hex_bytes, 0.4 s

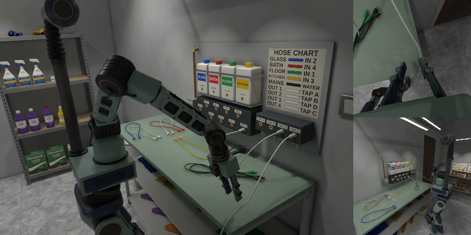R 176 574 784, 27 95 17, 52 1 -85, 42. Base. Camera 700, -2 32 95, 100 6 0

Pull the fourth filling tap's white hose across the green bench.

7C48348467BE7F387EB2C800800800
